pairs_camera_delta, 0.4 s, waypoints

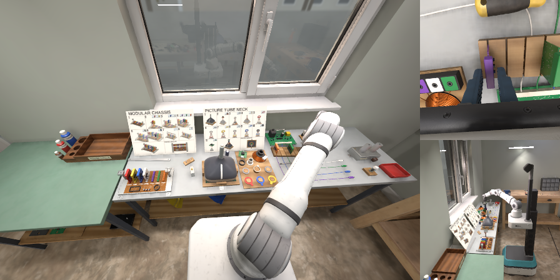R 640 34 930, 6 69 72, -100 5 4, 21. Base. Camera 771, 0 -69 -72

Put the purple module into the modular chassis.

position x=+0 y=+4 z=+3 rotation rx=+0.1 ry=+0.0 rz=+0.0
